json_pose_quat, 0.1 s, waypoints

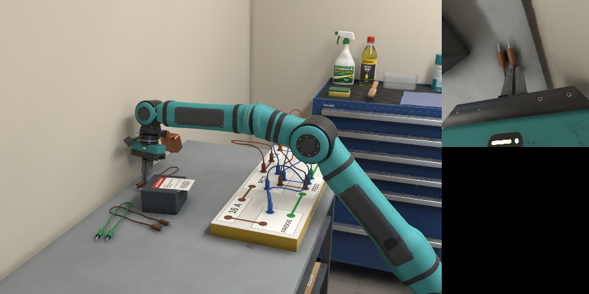R 927 -396 20, 12 17 -98, 84 -54 1, 3. Base. Camera 721 1123 703, -3 -93 -35, -100 4 -1
{"arm": {"position": [0.927, -0.396, 0.020], "rotation": [0.048, -0.872, -0.479, -0.093], "gripper": 0.003}, "base": [0.000, 0.000, 0.000]}

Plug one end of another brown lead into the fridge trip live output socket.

{"arm": {"position": [0.904, -0.432, 0.036], "rotation": [0.049, -0.872, -0.477, -0.094], "gripper": 0.000}}
